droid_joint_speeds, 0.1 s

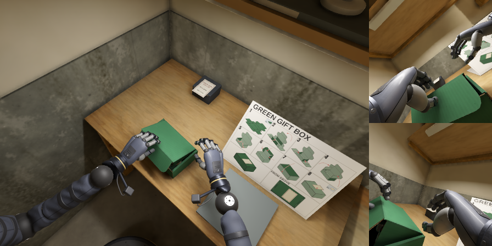R joints 23 46 -40 100 -38 5 105, 595 -134 1011, 49 65 -58, 63 19 75, 38, tips 15 20 125, 21 72 125, 4 74 125, -13 73 122, -28 75 109. L joints 5 14 -33 116 -20 -33 33, 547 30 996, 69 -25 -68, -64 23 -74, 29, tips 15 -25 124, 21 -69 126, 4 -68 126, -13 -69 122, -27 -70 109. Torso joints 772. Base. Camera 242 -206 1714, 53 20 -83, 40 -92 3

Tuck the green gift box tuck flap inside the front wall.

[1.24, -0.26, -0.79, -0.95, -0.85, 1.16, 0.33, 0.70, -0.005, 0.021, 0.000, 0.000, -0.027, 0.000, 0.000, -0.015, 0.000, 0.000, -0.027, 0.000, -0.001, -0.029, 0.000, 0.00, 0.01, 0.00, -0.01, 0.01, 0.00, 0.00, 0.66, 0.000, 0.000, 0.000, 0.000, 0.000, 0.000, 0.000, 0.000, 0.000, 0.000, 0.000, 0.000, 0.000, 0.000, 0.000, 0.000, 0.000, 0.000, 0.00]
